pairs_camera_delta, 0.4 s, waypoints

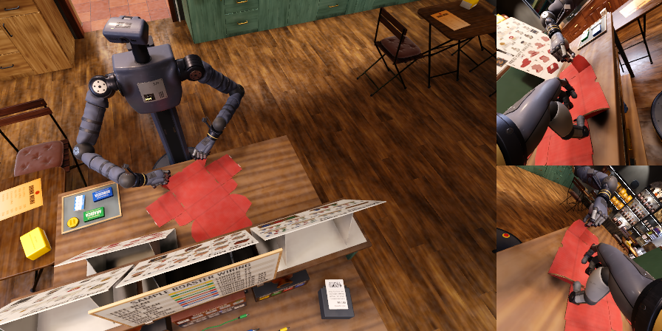R -445 87 1541, 20 46 86, 79 -59 13, 26, tips 16 20 105, 16 77 108, 6 44 75, -10 40 66, -22 39 60. L -260 -45 1629, -13 69 71, 70 -45 56, 25, tips 15 -20 105, 16 -77 107, 6 -44 75, -10 -40 66, -21 -39 59. Base. Camera 1382, -1 -57 -82

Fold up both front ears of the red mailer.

R: position x=+37 y=-20 z=+24 rotation rx=+6.6 ry=+6.1 rz=-4.6 grip=+2 thumb thumb_x=+0 thumb_y=-2 thumb_z=+1 index index_x=+0 index_y=+0 index_z=+0 middle middle_x=+0 middle_y=+0 middle_z=+0 ring ring_x=+0 ring_y=+1 ring_z=+0 little little_x=+1 little_y=+0 little_z=+0 | L: position x=-34 y=+31 z=-11 rotation rx=-6.3 ry=-6.3 rz=+4.4 grip=+3 thumb thumb_x=+1 thumb_y=+4 thumb_z=+2 index index_x=+0 index_y=+0 index_z=+0 middle middle_x=+0 middle_y=+0 middle_z=+0 ring ring_x=+0 ring_y=+0 ring_z=+0 little little_x=+0 little_y=+0 little_z=+0 | base forward=+0 left=+0 turn_left=+0.0
